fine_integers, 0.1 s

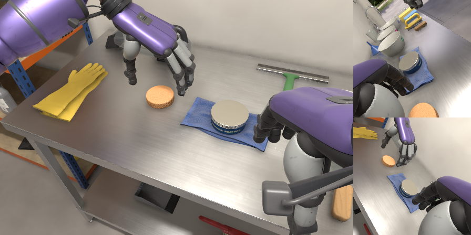R 635 -174 204, 0 0 -100, 91 42 0, 168, tips 26 -19 216, 37 182 218, 7 183 220, -22 184 213, -49 181 180. L 925 225 80, 0 -1 -100, -9 100 -1, 146, tips 26 4 218, 37 -168 220, 7 -168 219, -22 -168 212, -48 -168 186. Camera 350 -120 620, 62 30 -73, 40 -92 -4
63514,-17363,20424,16847,26502,-8,16800,2637,-1859,21617,3710,18229,21794,677,18275,21973,-2155,18385,21298,-4908,18106,17977,92467,22465,8029,1474,-31381,118,14565,2601,387,21755,3677,-16802,21953,698,-16795,21904,-2219,-16834,21246,-4796,-16819,18641

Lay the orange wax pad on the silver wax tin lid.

63477,-17396,20465,16848,26505,-13,16800,2605,-1810,21573,3729,18235,21805,670,18300,21970,-2149,18411,21291,-4903,18114,17944,92457,22669,7213,1473,-31364,-106,14577,2619,433,21764,3692,-16795,21963,709,-16836,21888,-2214,-16832,21243,-4832,-17012,18586
